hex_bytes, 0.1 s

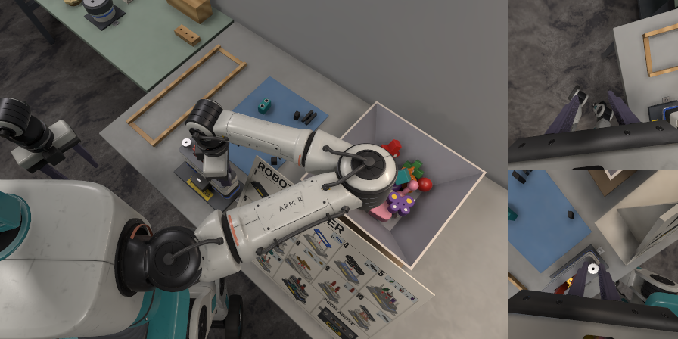R -124 778 348, 0 100 0, 2 0 -100, 25. L -521 781 374, 0 100 0, 76 0 65, 70. Base. Camera 900, -6 90 42, 100 7 0

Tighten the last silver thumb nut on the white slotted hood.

8008008007FE7FDA7AE24800800800800800800747800800800
